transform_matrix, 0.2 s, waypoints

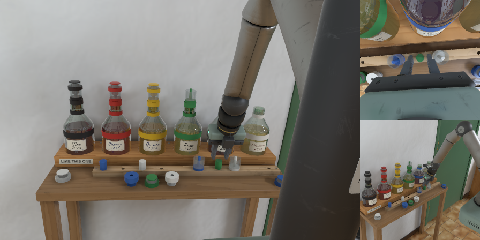R 557 12 812, 34 -1 -94, -3 -100 0, 34. Base. Camera -205 273 1228, 92 -14 -35, -13 -99 6
matrix: 0.939 -0.030 0.341 0.557 -0.029 -1.000 -0.009 0.012 0.341 -0.001 -0.940 0.812; gripper: 0.034
base: 0.000 0.000 0.000

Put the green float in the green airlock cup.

matrix: 0.940 -0.030 0.341 0.558 -0.029 -1.000 -0.009 0.012 0.341 -0.002 -0.940 0.801
